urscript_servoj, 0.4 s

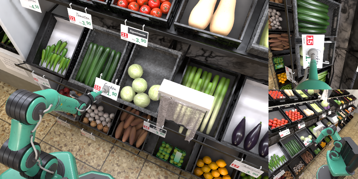R joints 41 0 32 123 6 -30 82, 425 -333 1034, 59 -58 -56, 47 -33 82, 0. Torso joints 742. Camera -294 -276 2028, 55 -17 -82, -32 -95 -2
servoj([0.7132, -0.0039, 0.5585, 2.1482, 0.0992, -0.5263, 1.4281])
rq_move(255)
set_torso([0.742])

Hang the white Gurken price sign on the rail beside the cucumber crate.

servoj([0.4743, 0.1754, 0.7207, 2.0831, 0.3171, -0.8407, 1.4278])
